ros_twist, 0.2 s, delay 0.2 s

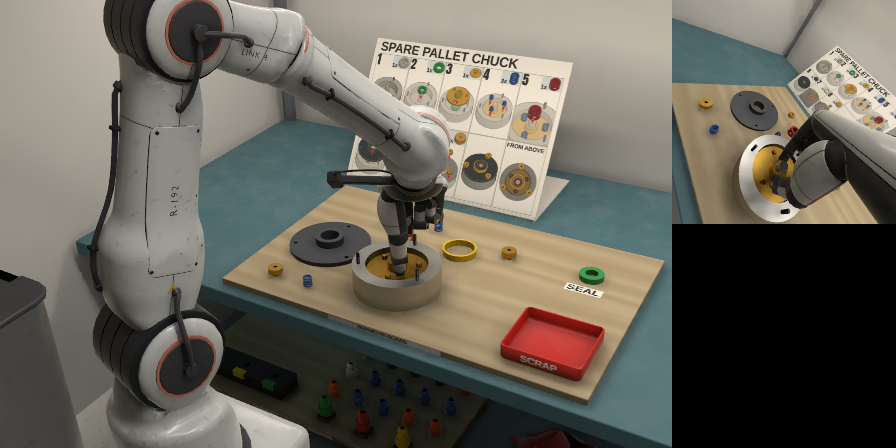R 554 -36 70, 0 0 -100, 85 53 0, 12, tips 21 43 176, 22 89 178, 10 64 89, -14 61 79, -31 60 72. Base. Camera -450 -595 776, 72 49 -49, 53 -85 -6

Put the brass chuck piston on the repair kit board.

twist: {linear: {x: 0.001, y: -0.005, z: 0.052}, angular: {x: 0.00, y: 0.00, z: 0.00}}
gripper: {position: 0.000}
thumb: {thumb_x: 0.000, thumb_y: 0.000, thumb_z: 0.000}
index: {index_x: 0.000, index_y: 0.000, index_z: 0.000}
middle: {middle_x: 0.000, middle_y: 0.000, middle_z: 0.000}
ring: {ring_x: 0.000, ring_y: 0.000, ring_z: 0.000}
little: {little_x: 0.000, little_y: 0.000, little_z: 0.000}
cmd_vel: {linear: {x: 0.000, y: 0.000}, angular: {z: 0.00}}
